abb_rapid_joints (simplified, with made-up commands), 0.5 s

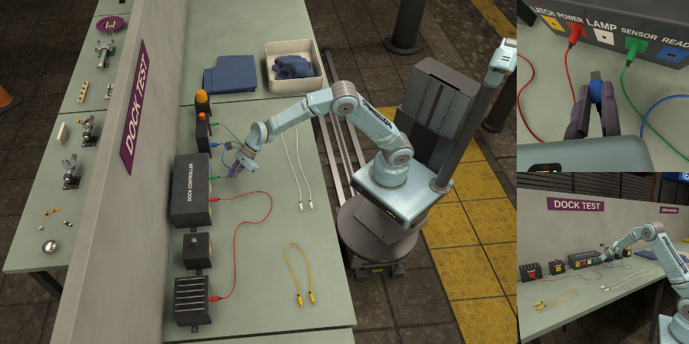R joints 30 35 -7 90 67 32 81, 662 -320 88, 77 -5 -63, -7 -100 -1, 15. Torso joints 388. Base. Camera 1162 559 1297, -37 -52 -77, -78 62 -5
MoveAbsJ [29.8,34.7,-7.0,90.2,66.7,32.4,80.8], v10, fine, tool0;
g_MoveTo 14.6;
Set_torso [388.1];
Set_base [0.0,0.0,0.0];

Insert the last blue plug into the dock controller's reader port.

MoveAbsJ [24.7,37.7,-15.4,90.9,80.2,12.0,97.7], v200, fine, tool0;
g_MoveTo 0.0;
